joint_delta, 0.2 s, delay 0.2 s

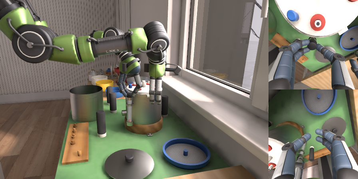R joints 3 28 70 37 -83 111, 662 -188 201, 0 0 -100, -41 -91 0, 12, tips 0 -15 145, 12 14 146, -12 14 146. L joints -30 22 79 9 -63 164, 582 -79 195, 0 3 -100, 72 -70 -2, 14, tips 0 14 144, 12 -18 145, -12 -15 146. Torso joints 707. Base. Camera 450 -850 452, 18 94 -29, 98 -19 -1

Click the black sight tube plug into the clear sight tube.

R500502498500500500501t500500500i500500500m500500500 L501498491502507498487t500482492i500517494m500516494 B500500500
